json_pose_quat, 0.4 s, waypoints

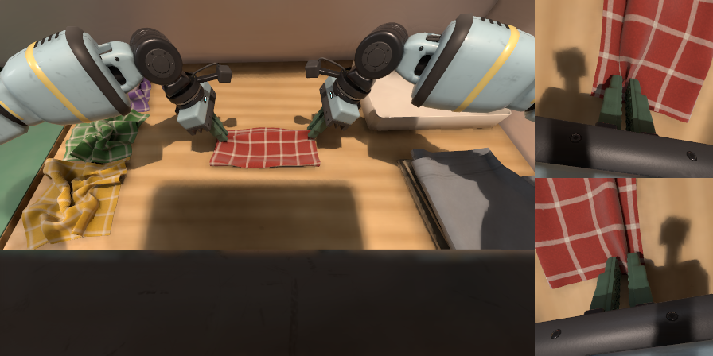R 546 -115 826, 0 36 -93, 100 2 1, 10. L 538 113 820, 0 -34 -94, -100 -1 0, 6. Base. Head 0 62. Camera 201 0 1219, 47 0 -88, 0 -100 0
{"right": {"position": [0.546, -0.115, 0.826], "rotation": [0.125, -0.689, -0.702, -0.131], "gripper": 0.010}, "left": {"position": [0.538, 0.113, 0.820], "rotation": [0.123, 0.700, -0.693, 0.121], "gripper": 0.006}, "base": [0.000, 0.000, 0.000], "head": [-0.001, 1.080]}

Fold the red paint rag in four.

{"right": {"rotation": [0.126, -0.689, -0.702, -0.130], "gripper": 0.000}, "left": {"position": [0.538, 0.114, 0.820], "rotation": [0.122, 0.700, -0.693, 0.121]}}
